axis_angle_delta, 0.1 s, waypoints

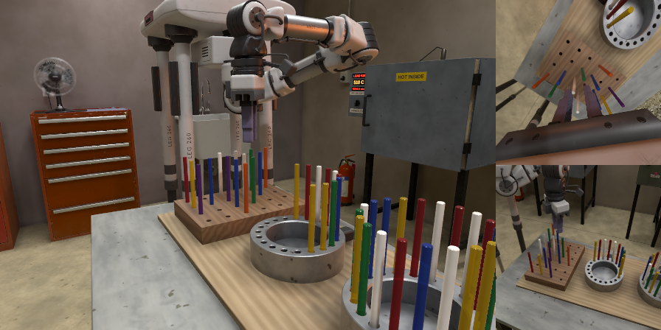R 581 -161 187, 0 0 -100, 77 -64 0, 22. Base. Camera 1190 -480 289, -86 45 -23, 46 89 -2

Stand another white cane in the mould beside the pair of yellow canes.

position: -2.0 -0.3 -1.7; rotation: 0.00 0.23 0.97 2.1
base: 0.1 0.0 0.0
